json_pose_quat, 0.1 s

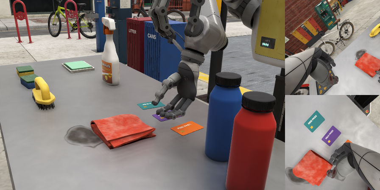R 707 69 73, 87 5 -50, -49 -3 -87, 25, tips 15 30 135, 25 71 135, 6 71 135, -11 71 131. L 773 221 303, 0 -1 -100, -98 17 0, 33, tips 15 -27 134, 25 -75 135, 7 -75 135, -11 -76 131. Camera 1106 668 374, -47 -81 -35, -87 50 0
{"right": {"position": [0.707, 0.069, 0.073], "rotation": [0.364, -0.629, 0.593, -0.346], "gripper": 0.025, "thumb": [0.015, 0.030, 0.135], "index": [0.025, 0.071, 0.135], "middle": [0.006, 0.071, 0.135], "ring": [-0.011, 0.071, 0.131]}, "left": {"position": [0.773, 0.221, 0.303], "rotation": [0.002, 0.643, -0.766, 0.001], "gripper": 0.033, "thumb": [0.015, -0.027, 0.134], "index": [0.025, -0.075, 0.135], "middle": [0.007, -0.075, 0.135], "ring": [-0.011, -0.076, 0.131]}}

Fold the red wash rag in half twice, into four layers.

{"right": {"position": [0.697, 0.069, 0.083], "rotation": [0.362, -0.629, 0.595, -0.345], "gripper": 0.024, "index": [0.024, 0.071, 0.135], "middle": [0.006, 0.072, 0.135], "ring": [-0.011, 0.072, 0.132]}, "left": {"position": [0.772, 0.220, 0.304], "rotation": [0.002, 0.642, -0.766, 0.001], "gripper": 0.032, "thumb": [0.014, -0.027, 0.134], "middle": [0.006, -0.076, 0.135]}}
